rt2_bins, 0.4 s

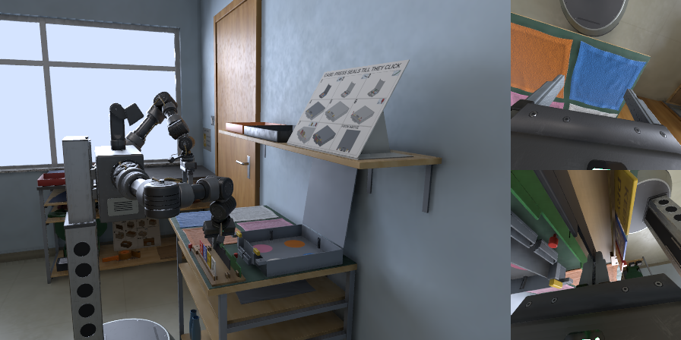R 356 -406 853, 3 50 -87, -100 5 0, 2. L 373 102 986, 0 0 -100, 0 100 0, 110. Base. Camera -53 -1699 1381, 40 90 -17, 91 -40 1

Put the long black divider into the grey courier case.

0 143 128 161 128 128 128 248 128 128 128 128 128 128 0 128 128 128
